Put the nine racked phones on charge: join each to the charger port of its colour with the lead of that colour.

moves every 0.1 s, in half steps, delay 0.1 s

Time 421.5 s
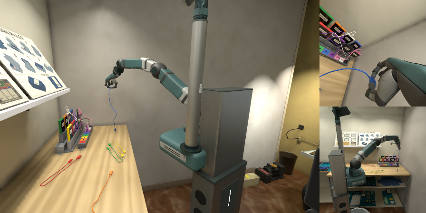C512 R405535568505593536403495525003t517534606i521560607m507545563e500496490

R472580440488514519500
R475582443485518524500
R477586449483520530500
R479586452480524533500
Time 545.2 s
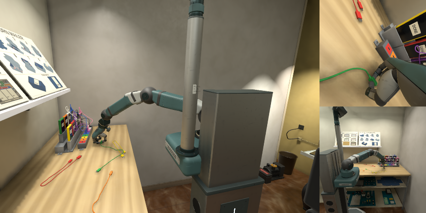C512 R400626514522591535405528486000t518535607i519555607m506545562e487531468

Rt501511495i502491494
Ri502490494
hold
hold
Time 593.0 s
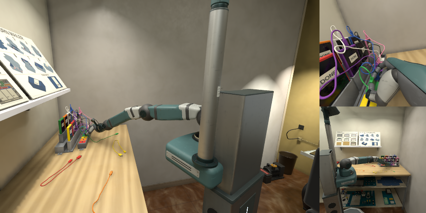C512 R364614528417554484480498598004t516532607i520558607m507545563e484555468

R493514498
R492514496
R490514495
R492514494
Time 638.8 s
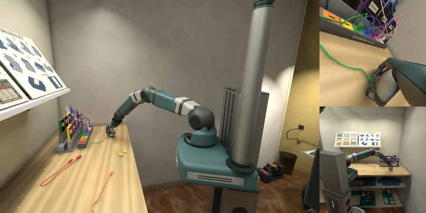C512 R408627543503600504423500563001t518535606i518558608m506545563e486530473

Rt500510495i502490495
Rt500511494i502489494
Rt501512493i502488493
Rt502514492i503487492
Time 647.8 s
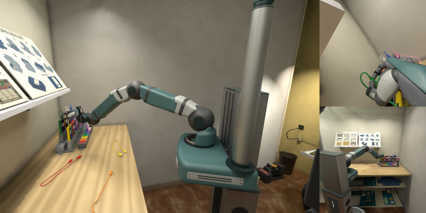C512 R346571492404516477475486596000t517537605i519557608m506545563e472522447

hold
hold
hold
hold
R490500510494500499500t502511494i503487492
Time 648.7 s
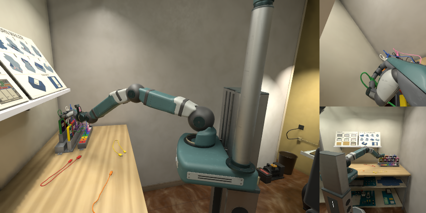C512 R342570495404517477476493597000t518537605i518558608m506545563e471526448

R488506514493502497500i502490495
Rt501507497
R500500503i502491495
hold
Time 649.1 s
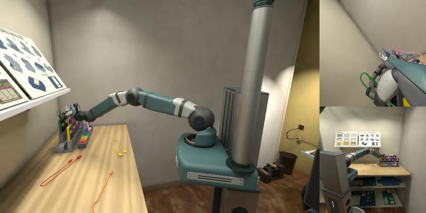C512 R339571498404517477476497597000t517536605i518557609m506545563e470530449

hold
hold
hold
hold
R498502501
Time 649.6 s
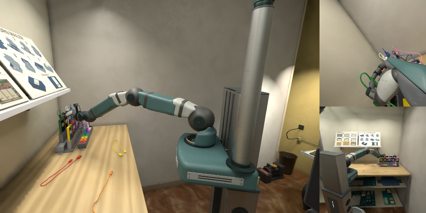C512 R339571498404517477476497597000t518536605i519557609m506545563e470531449

R498504501
R498504501
R498502501
R500504500
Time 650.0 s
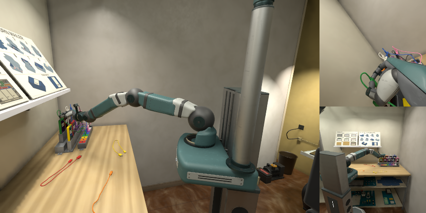C512 R339572498404517477476497597000t518536605i519557609m506545563e470532449

R500506500
hold
hold
hold
Rt501506498i501493496
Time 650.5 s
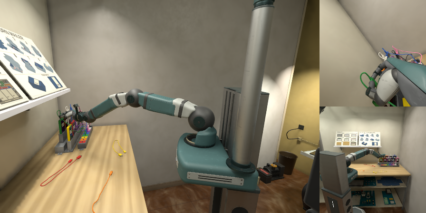C512 R339572498404517477476497597000t518536605i519557609m506545563e470532450

Rt501504499i501494497
R500504500t500504499
Rt500503499i500495497
Rm500500501
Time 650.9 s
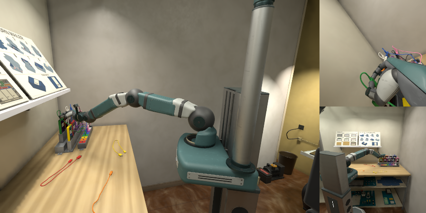C512 R339572498404517477476497597001t518536606i519557609m506545563e470532450

R499504498t500503499i500496498m500499502
hold
R502504499t500503499m500499502
Rm500500502
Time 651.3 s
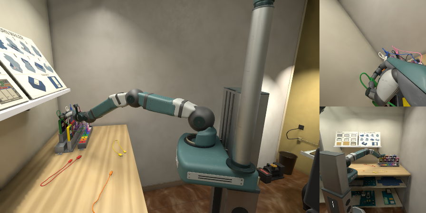C512 R339572498404517477476497597001t518535606i518558609m506544565e470532449

R500504500m500500502
Rm500500502
hold
hold
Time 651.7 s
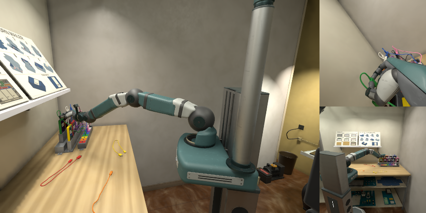C512 R339572498404517477476497597001t518535606i518558609m506544567e470532450

R497506500t500505498i501494497m500500501
R497510500500500500500t501508496i502492495m500500499
R500510497t501509496i502490495m500501498
Rm500500497
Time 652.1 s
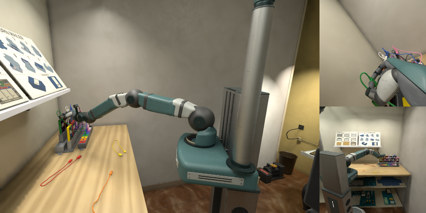C512 R339573498404517477476496597000t518536606i519557608m506544566e470533450

R500506500m500500497
R497508502m500500498
hold
R496508498
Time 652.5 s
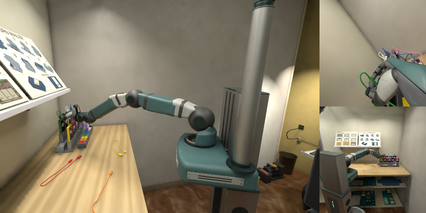C512 R339573498404517477476496597000t518536606i519557609m506544563e470533450

R499506498
hold
hold
hold
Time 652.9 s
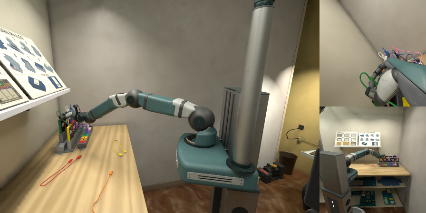C512 R339573498404517477476496597000t518536606i519557609m506545563e470533450

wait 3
R500508500t500507497i501492495m500501499
Rt500506498i501493496
R502508499t500505498
R503508498i501494496
R501508502t500504498i501494497
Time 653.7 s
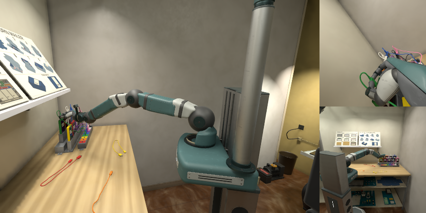C512 R339573498404517477476496597001t518536606i518557609m506545562e470532449

R498508504
R496508501i501495497
R496506498t499504499
Rm500499501
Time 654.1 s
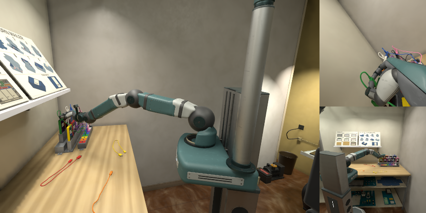C512 R339573498404517477476496597001t519535606i518557608m506545562e470533450

R502506499
hold
hold
Ri501495498m500500501
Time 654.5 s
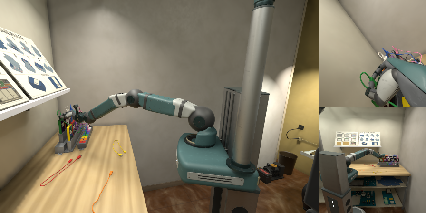C512 R339573498404517477476496597001t518535606i518558608m506545563e470533450

hold
hold
R498504501t500506498i501493497
R500500500t500507497i501492496
R502492499m500500499
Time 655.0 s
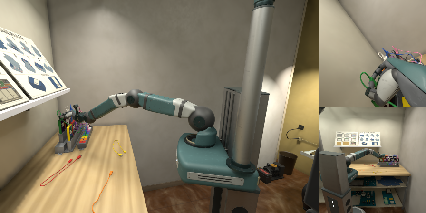C512 R339573498404517477476496597000t518536606i518557609m506545564e470532449

R503484500
R504478502
R504478502
R503488500
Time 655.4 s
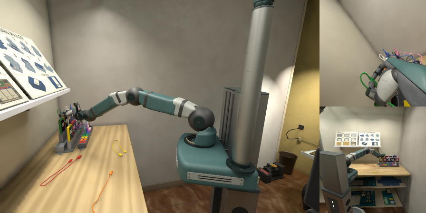C512 R340569498404517477477497597000t518536606i518557609m506545563e471529449

hold
R500498500
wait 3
R501500504 B500500501
R503500508500502500500 B500500503
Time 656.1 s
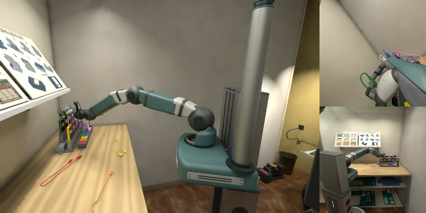C512 R340568498404517477477496597000t518536606i518557609m506545563e471528449

R505500511 B500500507
R505498514500502500500 B500500512
R508498519500502500500 B500500515
R511500527500504500500 B500500518
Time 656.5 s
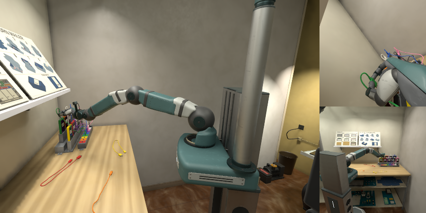C512 R339568495404517476475497597000t518536606i518557609m506545563e471528448

R515500538500506500500 B500500519
R518500548500506500500 B500500521
R521500553500508500500 B500500521
R521500555500508500500 B500500522
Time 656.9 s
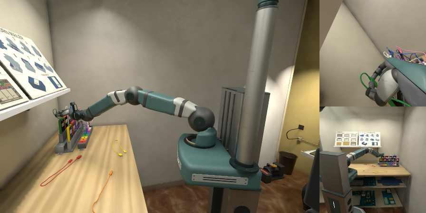C512 R337568491405517475474497596000t518536606i518557609m506545563e470529446

R522500559500508500500 B500500521
R523500558500508500500 B500500520
R523500560500508500500 B500500517
R520500557500508500500 B500500515
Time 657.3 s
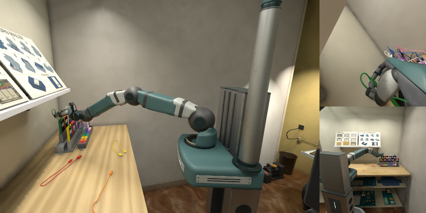C512 R337568490405517475474497596000t518536606i518557609m506545563e470529445

R518500551500508500500 B500500511
R515500541500506500500 B500500508
R514500535500506500500
R513500533
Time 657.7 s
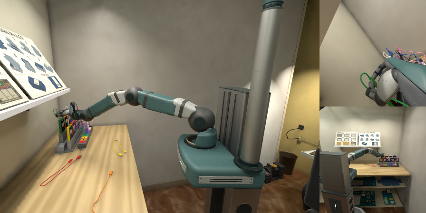C512 R338568493404517476475497597000t518536606i518557609m506545563e470529446

R511500528500504500500 B500500500
R507500519
hold
R502500504
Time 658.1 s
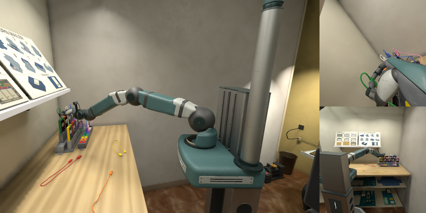C512 R339568498404517478477497597000t518536606i518557609m506545563e471530447

hold
R501500502500500500500
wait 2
R501500502
R503500507 B500500502
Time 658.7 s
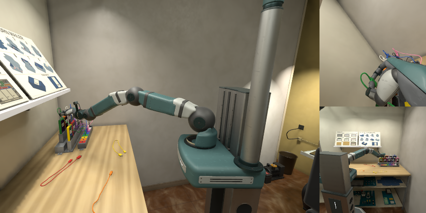C512 R340568498404517479478497597000t518536606i518557609m506545563e471530448

R509500514500502500500 B501500507
R512500517500502500500 B502500512
R513500518500504500500 B503500516
R517500528500504500500 B503500518
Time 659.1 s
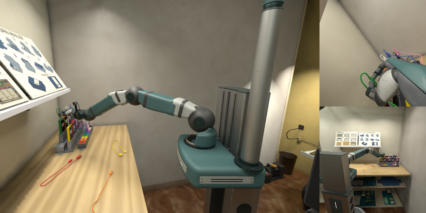C512 R339569495404517477476497597000t518536606i518557609m506545563e470529446

R520498537500506500500 B503500519
R522498543500506500500 B503500519
R522500545500506500500 B503500517
R521500545500506500500 B502500513
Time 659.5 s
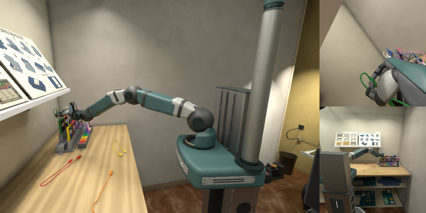C512 R337568491404517476475496597000t518536606i518557609m506545563e469528445

R520500544500506500500 B502500509
R518500538500506500500
R513500531
R509500526500504500500
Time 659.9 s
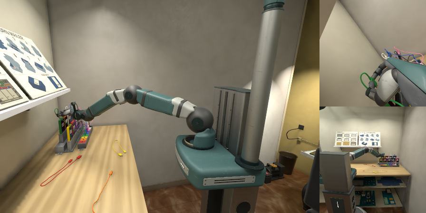C512 R339569496404517479478496597000t518536606i518557609m506545563e469527446

R506498519
hold
hold
hold
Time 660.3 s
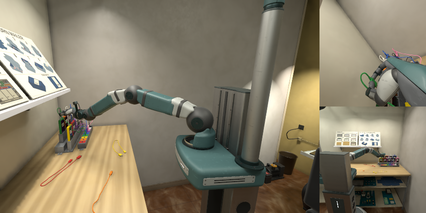C512 R339568498404517480479496598000t518536606i518557609m506545563e469528447

R502500506 B500500501
R505500509500502500500 B501500504
R509500514 B502500509
R511500515500502500500 B502500515
R513500519500504500500 B502500518
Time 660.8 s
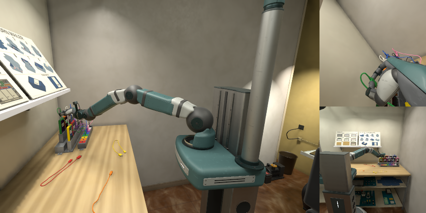C512 R339568497404517479478496598000t518536606i518557609m506545563e469527445

R517498528500504500500 B503500519
R520498538500506500500 B503500519
R520500542500506500500 B503500518
R520498544500506500500 B502500514
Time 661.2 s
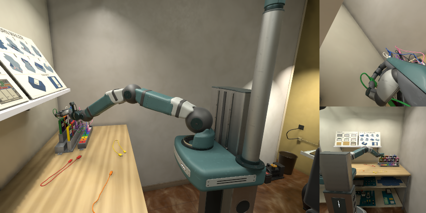C512 R337568491404517477476497597000t518536606i518557609m506545563e467526443

R519498543500506500500 B502500510
R515500537500506500500
R514500532500504500500
R510500526500504500500
